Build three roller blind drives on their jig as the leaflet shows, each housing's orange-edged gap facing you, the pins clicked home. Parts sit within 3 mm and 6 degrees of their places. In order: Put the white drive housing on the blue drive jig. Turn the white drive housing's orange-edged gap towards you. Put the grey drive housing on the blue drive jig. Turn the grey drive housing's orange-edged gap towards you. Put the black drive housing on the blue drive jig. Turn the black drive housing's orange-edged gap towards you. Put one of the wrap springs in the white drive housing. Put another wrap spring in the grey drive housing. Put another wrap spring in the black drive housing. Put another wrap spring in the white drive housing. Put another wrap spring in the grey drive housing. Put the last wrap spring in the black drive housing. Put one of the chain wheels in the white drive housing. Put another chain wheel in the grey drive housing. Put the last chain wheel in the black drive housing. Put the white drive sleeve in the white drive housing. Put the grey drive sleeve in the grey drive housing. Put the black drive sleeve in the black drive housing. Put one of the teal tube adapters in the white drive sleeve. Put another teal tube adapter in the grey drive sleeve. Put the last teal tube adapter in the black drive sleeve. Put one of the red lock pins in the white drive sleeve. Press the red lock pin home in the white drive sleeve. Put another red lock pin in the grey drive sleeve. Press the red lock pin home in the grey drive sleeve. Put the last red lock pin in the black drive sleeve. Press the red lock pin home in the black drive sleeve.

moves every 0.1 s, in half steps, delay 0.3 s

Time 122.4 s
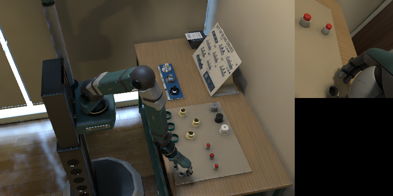C546 R545846450500600500587500451030t515524625i524569626m507569625e501708470

Rt500505500i500493499m500495500
Rt500500499i500498499m500495500
Rt500503499i499497499m500499500
Rt501507498i499496499m500499499
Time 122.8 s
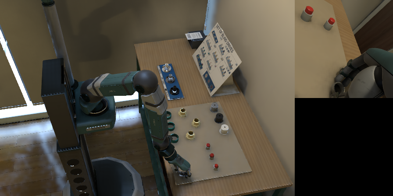C546 R545849449500600500587500451020t515528625i524562626m507564625e502710469

Rt501512497i499494498m499498498
Rt501509498i499495499
hold
R500492500
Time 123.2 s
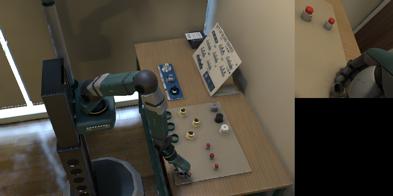C546 R545849449500600500587500451019t515529624i524562626m507563625e502710469

R501480502i499494498
R501462511500498500500t502509498
R501448524499494498500
R500444554500488500500
